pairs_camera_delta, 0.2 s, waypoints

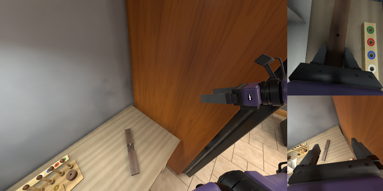R 259 -1 366, -53 5 84, 82 -23 53, 94. L -761 681 344, -44 87 22, -65 -48 60, 49. Base. Camera 1566, 0 -78 -63

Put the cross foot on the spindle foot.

R: position x=+0 y=+0 z=+0 | L: position x=+0 y=-1 z=-1 rotation rx=+0.1 ry=+0.0 rz=+0.0 grip=-10 | base forward=+0 left=+0 turn_left=+0.0
